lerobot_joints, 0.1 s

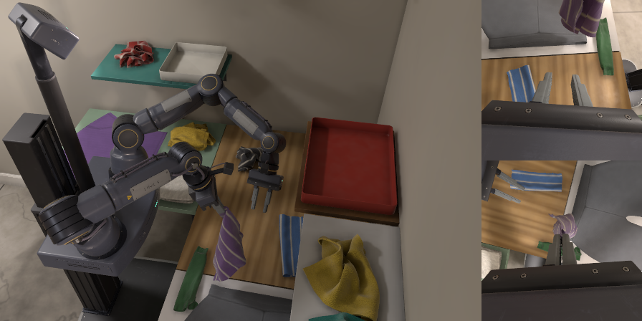R joints 35 25 75 99 -50 73 32, 468 -131 1165, 33 10 -94, 29 -96 0, 2. L joints 23 64 53 72 -30 65 -76, 560 38 983, -12 -62 -78, -98 19 0, 31. Torso joints 564. Base. Camera 681 -927 2154, -13 70 -70, 99 16 -2
{"right_j1.pos": 34.6, "right_j2.pos": 25.4, "right_j3.pos": 74.9, "right_j4.pos": 98.8, "right_j5.pos": -49.7, "right_j6.pos": 72.8, "right_j7.pos": 32.0, "right_grip.pos": 2, "left_j1.pos": 22.6, "left_j2.pos": 63.9, "left_j3.pos": 53.0, "left_j4.pos": 72.0, "left_j5.pos": -29.5, "left_j6.pos": 65.1, "left_j7.pos": -75.9, "left_grip.pos": 28, "t1.pos": 564.2, "forward.pos": 0.0, "left.pos": 0.0, "turn_left.pos": 0.0}

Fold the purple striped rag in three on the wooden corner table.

{"right_j1.pos": 36.2, "right_j2.pos": 25.3, "right_j3.pos": 75.1, "right_j4.pos": 98.2, "right_j5.pos": -49.5, "right_j6.pos": 72.7, "right_j7.pos": 30.1, "right_grip.pos": 4, "left_j1.pos": 22.6, "left_j2.pos": 65.8, "left_j3.pos": 54.8, "left_j4.pos": 71.7, "left_j5.pos": -27.6, "left_j6.pos": 64.4, "left_j7.pos": -77.1, "left_grip.pos": 28, "t1.pos": 564.3, "forward.pos": 0.3, "left.pos": 0.0, "turn_left.pos": 0.0}
